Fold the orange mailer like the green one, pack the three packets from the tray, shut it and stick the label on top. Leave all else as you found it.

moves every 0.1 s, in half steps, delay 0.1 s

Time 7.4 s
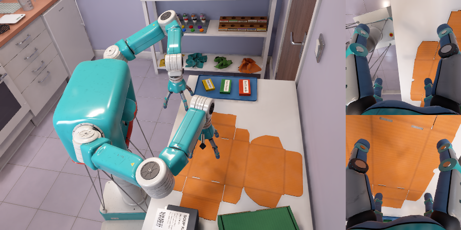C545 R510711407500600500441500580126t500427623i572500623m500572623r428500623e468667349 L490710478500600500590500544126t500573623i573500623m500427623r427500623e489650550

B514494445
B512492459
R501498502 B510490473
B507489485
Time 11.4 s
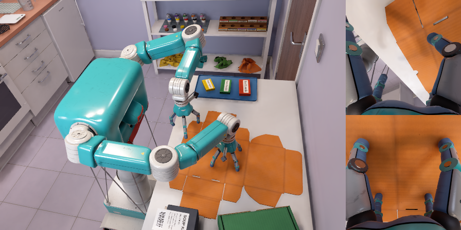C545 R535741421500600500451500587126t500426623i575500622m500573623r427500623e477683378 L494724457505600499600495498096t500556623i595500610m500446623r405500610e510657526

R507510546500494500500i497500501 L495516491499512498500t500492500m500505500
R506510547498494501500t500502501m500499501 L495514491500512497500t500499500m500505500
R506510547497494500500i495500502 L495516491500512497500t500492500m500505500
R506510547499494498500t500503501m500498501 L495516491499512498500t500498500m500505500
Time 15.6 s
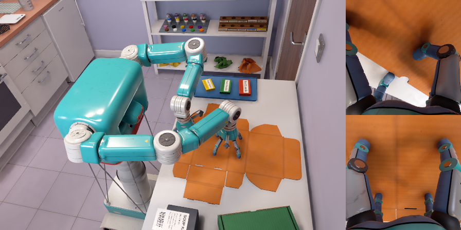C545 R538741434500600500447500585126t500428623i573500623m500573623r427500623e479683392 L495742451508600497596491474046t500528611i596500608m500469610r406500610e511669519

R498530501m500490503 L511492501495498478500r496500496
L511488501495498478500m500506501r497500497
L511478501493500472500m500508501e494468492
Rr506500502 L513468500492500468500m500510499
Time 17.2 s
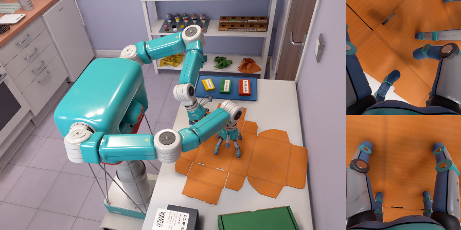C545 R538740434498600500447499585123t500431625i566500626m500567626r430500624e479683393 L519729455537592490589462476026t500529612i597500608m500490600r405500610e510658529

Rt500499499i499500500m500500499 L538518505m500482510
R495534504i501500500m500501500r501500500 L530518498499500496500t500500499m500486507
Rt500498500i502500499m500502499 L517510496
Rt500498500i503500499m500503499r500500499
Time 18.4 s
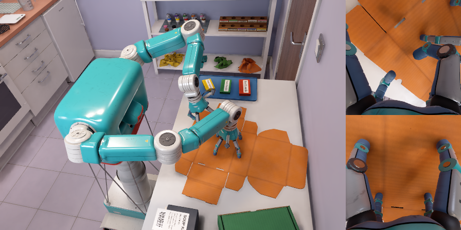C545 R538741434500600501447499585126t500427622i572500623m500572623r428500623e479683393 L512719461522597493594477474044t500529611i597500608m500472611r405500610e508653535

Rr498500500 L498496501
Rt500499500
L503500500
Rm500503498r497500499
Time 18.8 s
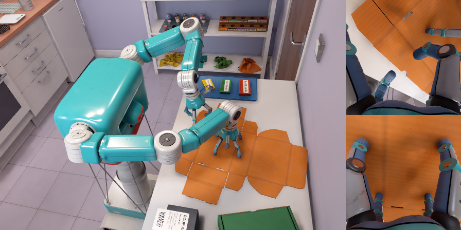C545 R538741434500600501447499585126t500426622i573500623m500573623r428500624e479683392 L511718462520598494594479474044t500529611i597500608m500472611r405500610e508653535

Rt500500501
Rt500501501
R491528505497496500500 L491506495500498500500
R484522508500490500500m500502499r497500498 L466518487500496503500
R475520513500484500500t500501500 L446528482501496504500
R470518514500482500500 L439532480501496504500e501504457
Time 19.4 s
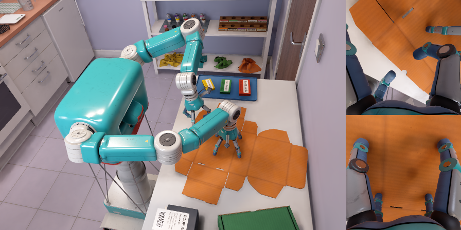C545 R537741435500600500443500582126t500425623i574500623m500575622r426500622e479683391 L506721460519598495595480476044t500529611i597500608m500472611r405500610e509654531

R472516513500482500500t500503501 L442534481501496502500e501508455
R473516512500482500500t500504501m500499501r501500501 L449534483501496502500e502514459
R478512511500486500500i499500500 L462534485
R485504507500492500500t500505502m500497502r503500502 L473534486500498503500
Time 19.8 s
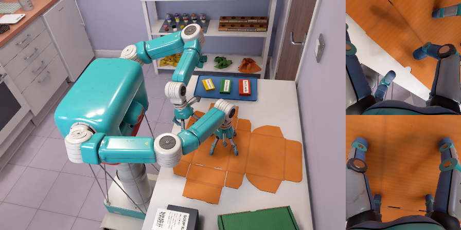C545 R532741437500600500434500575126t500425622i575500622m500576622r424500621e479683389 L494729456518598496596482478044t500529611i597500608m500472611r405500610e509656522

R491496505i499500501r504500502e499492496 L483536488
R494488502i499500501m500497501r504500502 L487538490
R500484497499502498500t500503502i498500501m500497501r504500502 L491530492
R512486490500512500500t500499500r502500500
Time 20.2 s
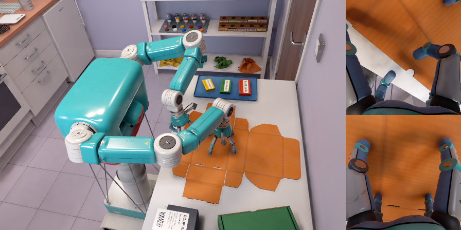C545 R531740438500600500433500574126t500429624i574500623m500573623r427500623e479682388 L491737453517599496596483479044t500529611i597500608m500472611r405500610e510661517

R521492485502520499500m500501500r500500499
R521496485502522499500t500498499m500501500r499500500 L498498501
R517502486500518500500r499500500
R509514492500510500500
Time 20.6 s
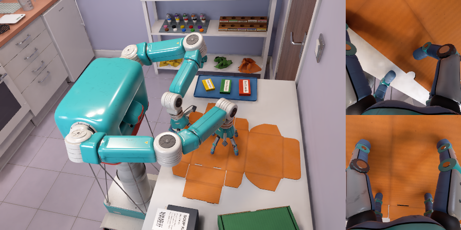C545 R536739435500600500444500583126t500428624i572500623m500573623r427500623e479681390 L491738453517599496596483479044t500529611i597500608m500472611r405500610e510661517

R502524499
R497528500
R497530500m500499500
R497532500m500498500
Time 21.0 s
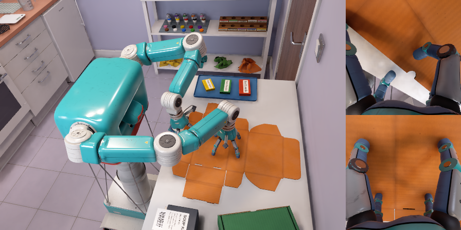C545 R537741434500600500446500584126t500427623i574500623m500574623r427500623e479683391 L490738453517598496596483479044t500529611i597500608m500472611r405500610e510661517

hold
Ri498500501
Rm500497501
L504500502499502493500
Rm500497502 L511502504496506480500
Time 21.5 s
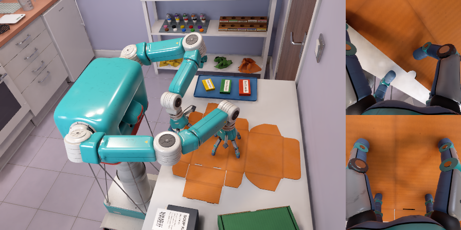C545 R537741434500600500446500584126t500427623i574500623m500574622r427500623e479683391 L490738453517598496596483479044t500529611i597500608m500472611r405500610e510662517

Rt500501500i497500501m500496502 L515504506493508472500
L518506503493506472500r497500497
Rm500496502 L520504499493504480500
Rt500502501i496500502 L519502495497502490500
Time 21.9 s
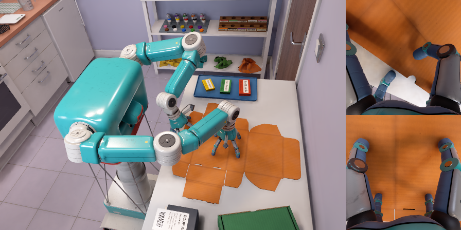C545 R537741434500600500446500584126t500427623i574500622m500574622r427500623e479683391 L494739454535593490590463476044t500529611i597500608m500472611r404500609e509660516

Rm500495502 L517500496r498500498
L519500495r499500499
Rm500495502 L522494495
Ri495500502r502500500 L526478494500500497500
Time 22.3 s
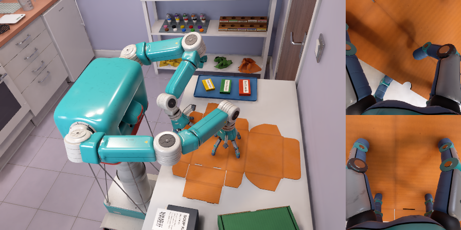C545 R537741434500600500446500584126t500427623i574500622m500574622r427500623e479683391 L497739453538592489589461476044t500529611i597500608m500471611r404500609e509660517

Ri495500503m500494503 L529464491e495472509
L529462494m500501499
Rt500503502r502500501 L530466496m500503499
Ri495500502 L533470496500500503500m500506498
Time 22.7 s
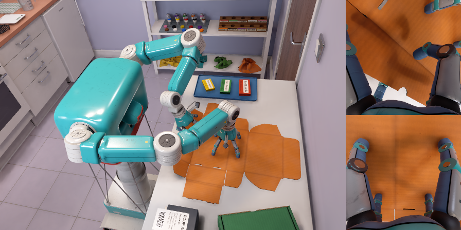C545 R537741434500600500446500584126t500427623i574500623m500574623r427500622e479683391 L502733452539592489588460475049t500529611i597500608m500466613r405500609e508655519

Ri494500502m500493503 L529476497m500509497
Rt500503501 L520486499m500511496
Lm500512496
Rr502500502 Lm500513496
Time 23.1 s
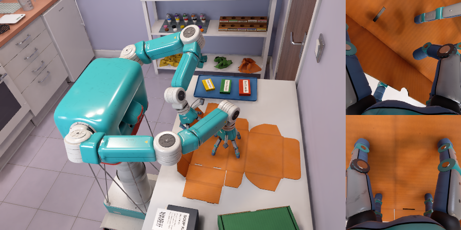C545 R537741434500600500446500584126t500427623i574500623m500574623r427500623e479683391 L506729451538592489589461475050t500529611i597500608m500465613r405500609e508654521

Rt500504501m500492502 Lm500513496
Lm500512495
Ri493500502 Lm500511495
Lm500510495
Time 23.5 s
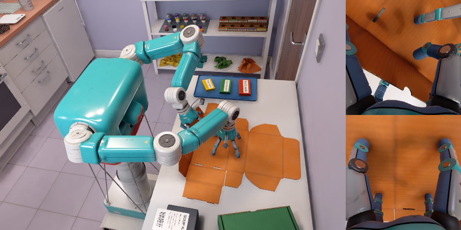C545 R537741434500600500446500584126t500427623i574500623m500573623r427500623e479683391 L506729451538592489589461475045t500529611i597500608m500471611r405500609e508654521

Rm500492503r503500501
Lm500509496
Ri492500503
hold
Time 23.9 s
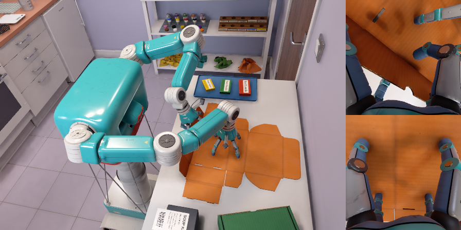C545 R537741434500600501446500584126t500427623i574500622m500574622r427500623e479683391 L506729451538592489589461475043t500529611i597500608m500472611r405500609e508654521

Rr503500500
Rt500504502m500491504 L522494505
Ri491500504 L548490514m500507497
Rr503500501 L566492523
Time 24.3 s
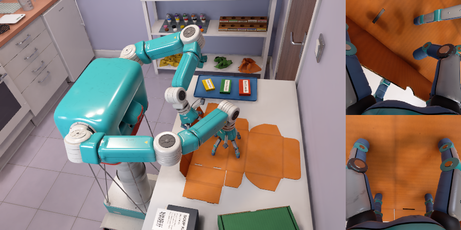C545 R537741434500600501446500584126t500427623i574500622m500574623r427500623e479683391 L507729451538592489589461475042t500529611i597500608m500473610r405500609e508654522

Rt500505502 L571500526m500506497
L562508521
Rm500491503 L550516510500500497500m500505498r499500499
Ri491500503m500490503r503500502 L539522504
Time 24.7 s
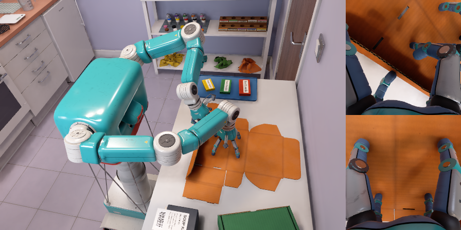C545 R537741434500600500446500584126t500427623i573500623m500573623r427500622e479683391 L520728456537592489589461476042t500529611i597500608m500474609r404500609e509656529

L533524499m500503501e503512497
L524518498r499500498
Rr504500502 L517510499500500497500m500501504
Ri490500504m500490504 L513508500m500501505r498500497
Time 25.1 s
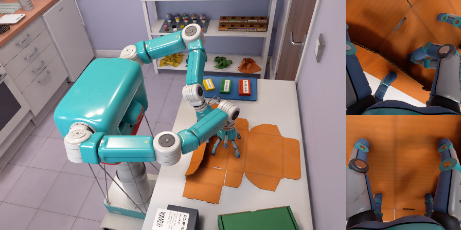C545 R536741434500600500446500584126t500427623i573500623m500573623r427500623e479683391 L525731456538592489588460475041t500529611i597500608m500474606r405500610e510657529

L508506501500500500500m500501506r498500498
L492490506502500506500m500500506r498500498
Rt500505501i490500503 L470470514505500512500m500500506
L448452522507500520500m500498505r498500498
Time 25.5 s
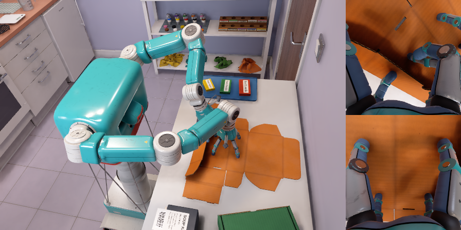C545 R536741434500600500446500584126t500427623i573500623m500573623r427500623e479683391 L523729457536593490589463475041t500529611i597500608m500475611r406500611e509655531

L436440530507500528500m500498503
Rt500506502m500489504 L450450524506500523500m500499501r498500498
Rr505500501 L476474512m500499499r498500498
Ri489500504 L495492504m500499497
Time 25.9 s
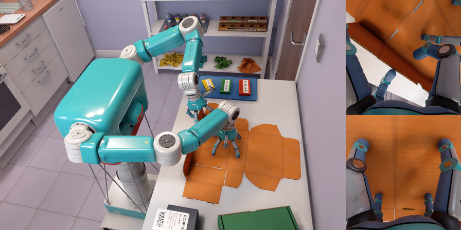C545 R537741434500600501446499584126t500427622i573500623m500573623r427500623e479683391 L511719462521598494594478474043t500529611i597500608m500472614r407500612e507650535

L500498500501500502500r498500498
Rr505500502 Lr496500496
Rt500506503
hold
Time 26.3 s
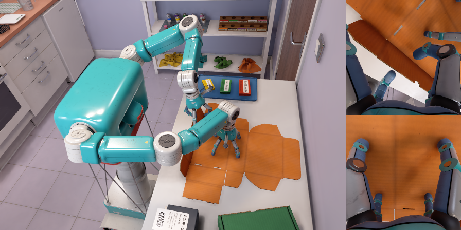C545 R537741434500600501446499584126t500427623i573500623m500573623r427500623e479683391 L511718462520598494594479474044t500529611i597500608m500472611r408500612e507650535

Rm500489503
Ri489500504
L504502499
Rt500507502m500488504
Ri488500504
hold
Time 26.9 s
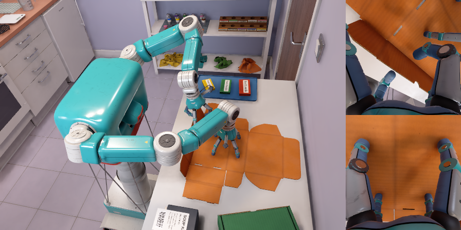C545 R537741434500600500446500584126t500427623i573500623m500573623r427500623e479683391 L511719462520598494594479474044t500529611i597500608m500471611r408500612e507650535

hold
L534490529499468514500
L566484557498438525500
Rr505500502 L582484564497424528500
Rr505500503 L581490550498422523500e497506528
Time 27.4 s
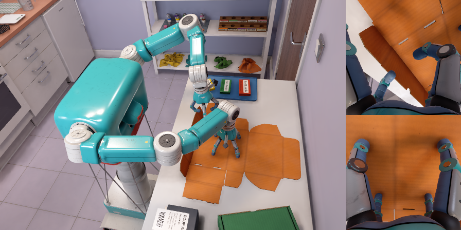C545 R537741434500600500446500584126t500427623i573500623m500573623r427500623e479683391 L519717470510600497599490503044t500529611i597500608m500471611r408500612e507651541

Rt500507503 L581500531500420516500
Rm500487505 L582506514498420510500
L583514503497418505500
Ri488500504r506500502 L583520496498420504500
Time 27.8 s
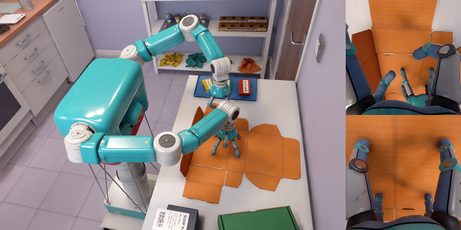C545 R537741434500600500446500584126t500427623i573500623m500573623r427500624e479683391 L539717476499600497576502566044t500529611i597500608m500471611r408500612e508654542

L577534493498430504500
L570548491495440504500
L561564488494454502500
Ri487500504m500487504 L551572486496468501500
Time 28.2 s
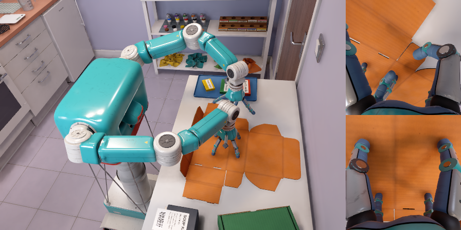C545 R537741434500600501446500584126t500427623i573500623m500573623r427500624e479683391 L553727474498600493538507592044t500529611i597500608m500471611r408500612e511663534

L538570486498480501500
L527562488498486501500
Rt500506502r505500502 L515548490497492500500
Rr505500501 L507534489
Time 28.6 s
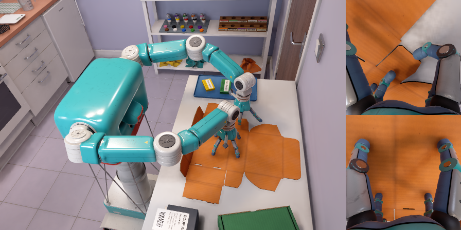C545 R537741434500600501446500584126t500427623i573500623m500573623r427500624e479683391 L559741472498600492527509596044t500529611i597500608m500471611r408500612e512672528

L501518486
Ri487500505 L496510483498500501500
L494510477
L494510477495502504500r495500496
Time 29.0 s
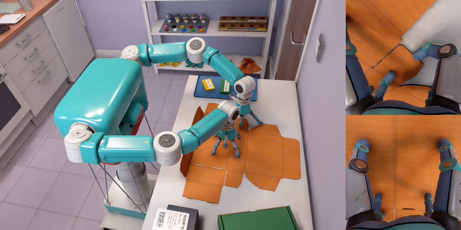C545 R536741434500600500446500584126t500427623i573500623m500573623r427500623e479683391 L559742470499600491525509596046t500531610i597500608m500472611r407500611e512673526

Ri487500504m500487503 L493500482482504507500
Rt500507502 L494486487468504511500t500494501r496500496
L496474485462502514500t500492501
Rm500487504 L493462482462502511500t500490499r498500498
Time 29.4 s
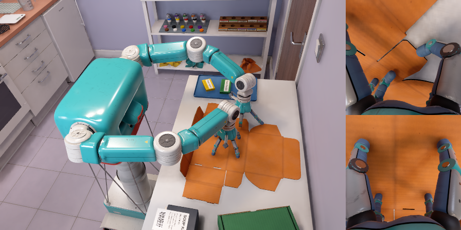C545 R536741434500600500446500584126t500427623i573500623m500573623r427500623e479683391 L559740468494597477525523594051t500536613i597500608m500472611r405500609e512674530

L492454475468502508500t500487497r499500499
L490456469475502508500t500484496
Rm500487505 L489464462480502507500t500481494r497500497
Rr505500503 L485470460t500480493r497500497
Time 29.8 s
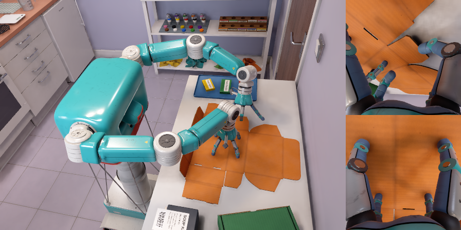C545 R536741434500600500446500584126t500427623i573500623m500573623r427500623e479683390 L559730466490591459523543587053t500538615i597500608m500472611r406500610e512674537

L489486475506504501500t500480493
L496504495522504495500t500484495
R500532503 L503512519530502493500t500493499
Ri486500504 L506506529532500492500t500499501
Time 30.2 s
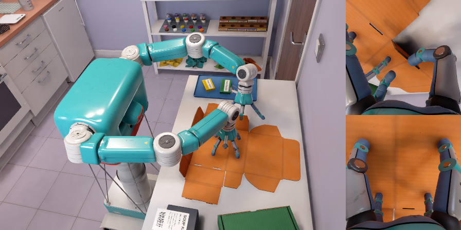C545 R536741434500600501446499584126t500427623i573500623m500572623r428500624e479683390 L558728466492595471526530592032t500517607i597500608m500472611r406500610e512670533

Rt500506502 L509500524528500493500t500506503
Rr504500501 L507500518522500495500t500511504
L506500510t500510503
hold
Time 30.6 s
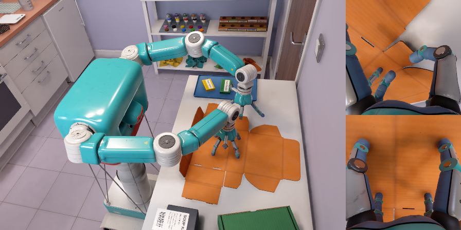C545 R536741434500600501446499584126t500427623i573500623m500572623r428500624e479683390 L559728471496599486526514595040t500526611i597500608m500472611r406500610e512667530

hold
Rm500488504
Lr498500498
Lt500506505i496500504m500495505r501500501
Lt500518512i489500509m500481512r509500506
Ri485500504 Lt500534513i481500513m500466513r516500511
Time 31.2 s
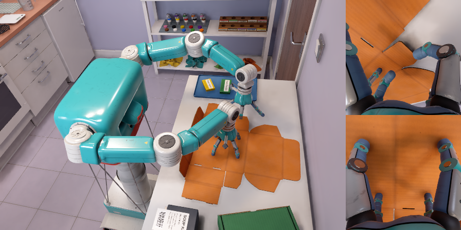C545 R536741434500600501446499584126t500427623i573500623m500572623r428500623e479683390 L559728471496599486526514595048t500531614i596500609m500469614r407500611e512667530

Lt500534508i479500512m500462507r519500511
Rr503500501 Lt500527501
Ri485500505 Lt500515498i492500504m500486498
hold
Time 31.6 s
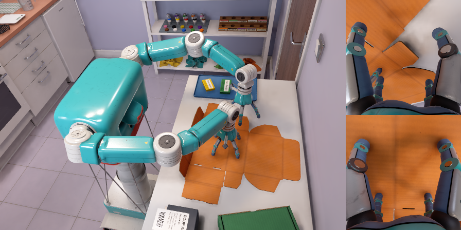C545 R536741434500600501446499584126t500427623i573500623m500572623r428500623e479683390 L559728471496599486526514595124t500568624i575500622m500430624r425500622e512667530

hold
R500518503 L501502502499508498500t500498500i496500500m500502499r504500500
R500504503m500489504 L503502503496516498500t500494502i491500503m500507503r509500503
R500488503 L503502503496518498500t500496500i497500500m500502500r503500500
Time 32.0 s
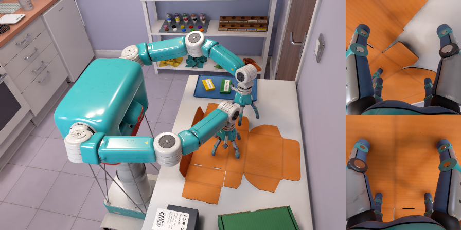C545 R536740434499600500446499584126t500429624i570500624m500571624r428500623e479683390 L559729471496599485532515593126t500570624i570500624m500430624r430500624e512667531

R497478503499500498500 L498498501496518498500t500497501i496500501m500504501r504500501
R489480496499508498500t500499500i495500502m500496501r499500500 L496498501496518498500t500491502i486500503m500515503r513500503
R475488492499512498500t500495498i509500497m500507497r498500499e497490469 L496498501494518499500t500497499i498500499m500502499r502500499
R459496498500508500500i512500496m500509496r497500499e493494457 L498500501494518499500i500500498m500500498r500500498
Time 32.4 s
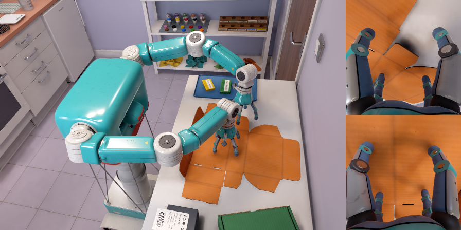C545 R534737433500600500450500587119t500431624i561500627m500564626r429500624e479681387 L559729471495598482545518588109t500563625i560500626m500440626r439500626e512668532

R445498506500504500500i511500496m500509497 L498500501496518498500t500501498i500500497m500500497r500500497
R441500510i507500497 L497500503495518497500t500498499i500500498m500500498r500500498
R445504509t500499500 L497500503495518497500t500496500i497500499m500503499r503500499
R467526507 L498498501495518497500t500495500i495500500m500504500r504500500
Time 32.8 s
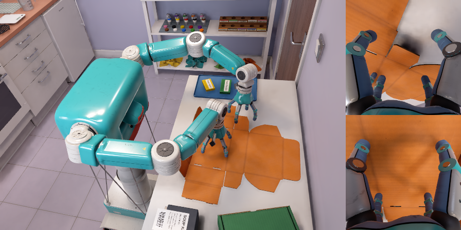C545 R523738435500600500452501588126t500428623i572500623m500573623r427500623e478681379 L559729471494598480557520580109t500562623i561500623m500439623r439500623e512669534

R487546503i501500500 L498500501495518497500t500496500i495500500m500505500r505500500
R498534501 L497500503496518498500t500497500i494500500m500505500r505500500
L498500501496518498500t500494500i495500500m500505500r505500500
R497528500r501500500 L500502500495518497500t500492500i495500500m500505500r505500500
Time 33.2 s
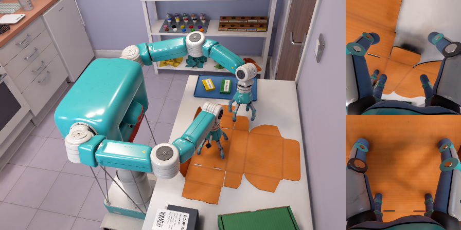C545 R521741435500600501452499588126t500426623i574500623m500574623r427500623e477683378 L559729472493597477567521571099t500557623i555500623m500445623r444500623e512670535

L500502500495518497500t500491500i495500500m500505500r505500500
Ri498500501 L501500502495518497500t500493500i495500500m500505500r505500500
Rt500502501m500498501r501500501 L501500502495518497500t500497500i495500500m500505500r505500500
L501500502495516497500t500496500i495500500m500505500r505500500
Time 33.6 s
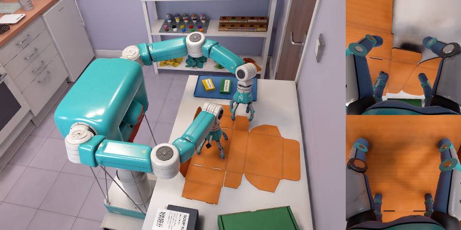C545 R521741435500600501452499588126t500426623i574500623m500574623r427500622e477683378 L559730472493596475576522561085t500548623i550500623m500449623r449500623e512671536

L500500500495516497500i495500500m500505500r505500500
L501500502495516497500t500494500i495500500m500505500r505500500
Ri497500501m500497501r502500501 L500502503495516497500t500496500i495500500m500505500r505500500
L500508503495514497500t500496500i495500500m500505500r505500500
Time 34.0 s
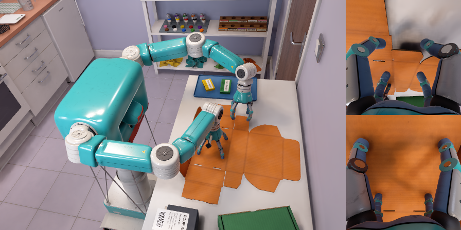C545 R521741435500600501452499588126t500426623i574500623m500574623r427500623e477683378 L558730472492595471584522549074t500543623i544500623m500455623r455500623e512673538

Rt500503502 L501512502494510499500t500495500i495500500m500505500r505500500
Rt500503501i497500502 L501516502t500495500i495500500m500505500r505500500
Rt500503501 L500520500497502500500t500495500i495500500m500505500r505500500
Ri496500502m500496501 L500522500496500501500t500496500i495500500m500505500r505500500
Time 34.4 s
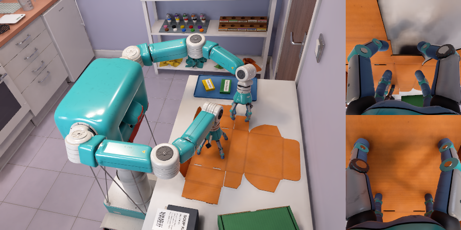C545 R521741435500600500452500588126t500427623i574500623m500574623r427500623e477683378 L558734472491595469587523544063t500538623i539500623m500461623r460500623e512675539

L502522499t500495500i495500500m500505500r505500500
L498512488498500501500t500496500i495500500m500505500r505500500
Rt500503501m500496502 L494500477t500495500i495500500m500505500r505500500
Rr503500501 L492498468t500496500i495500500m500505500r505500500
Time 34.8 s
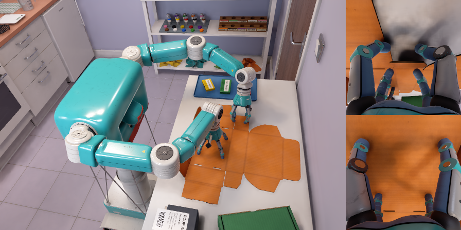C545 R521741435500600500452500588126t500427623i574500623m500574622r427500623e477683378 L558736470490594467587524544053t500533623i535500623m500466623r466500623e512677538

Ri495500502 L494496471502500499500t500495500i496500500m500505500r505500500
L496490480503500497500t500501500i496500500m500505500r505500500
Rm500495503 L497486487506500498500t500501500i496500500m500505500r505500500
Rt500504502 L497486490507500499500t500502500i496500500m500505500r505500500
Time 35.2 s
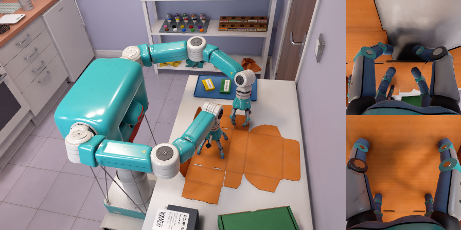C545 R521741435500600500452500588126t500427623i574500623m500574623r427500623e477683378 L556735465492595470587522545046t500531623i530500623m500472623r471500623e512676534

L499484490509500498500i496500500m500505500r505500500
Ri494500502 L501486492509500498500i496500500m500505500r505500500
Rm500495502r503500501 L501486492509500498500i492500500m500505500r505500500
L498488491510500497500i496500500m500505500r505500500
